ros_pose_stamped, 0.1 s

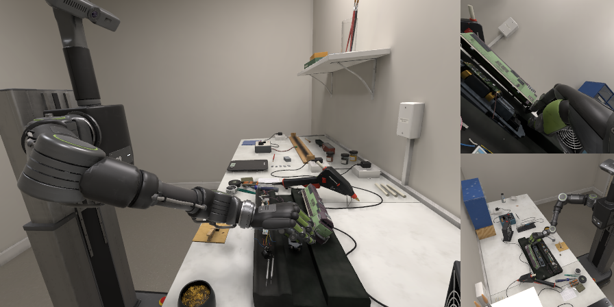R 646 -141 65, 62 -3 -79, 79 -3 62, 12, tips 16 35 113, 25 62 112, 7 64 114, -11 65 112, -28 67 99. Camera 566 -599 391, -16 95 -25, 99 15 -8
pose: {position: {x: 0.6456, y: -0.1411, z: 0.0646}, orientation: {x: 0.683, y: 0.654, z: 0.224, w: 0.236}}
gripper: {position: 0.0117}
thumb: {thumb_x: 0.0162, thumb_y: 0.0352, thumb_z: 0.1133}
index: {index_x: 0.0246, index_y: 0.0618, index_z: 0.1123}
middle: {middle_x: 0.0065, middle_y: 0.0645, middle_z: 0.1142}
ring: {ring_x: -0.0113, ring_y: 0.0655, ring_z: 0.1117}
little: {little_x: -0.0280, little_y: 0.0668, little_z: 0.0995}

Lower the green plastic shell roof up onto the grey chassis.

pose: {position: {x: 0.6377, y: -0.1416, z: 0.0565}, orientation: {x: 0.683, y: 0.655, z: 0.220, w: 0.234}}
gripper: {position: 0.0106}
thumb: {thumb_x: 0.0161, thumb_y: 0.0349, thumb_z: 0.1139}
index: {index_x: 0.0243, index_y: 0.0590, index_z: 0.1115}
middle: {middle_x: 0.0065, middle_y: 0.0649, middle_z: 0.1143}
ring: {ring_x: -0.0113, ring_y: 0.0654, ring_z: 0.1117}
little: {little_x: -0.0279, little_y: 0.0664, little_z: 0.0995}
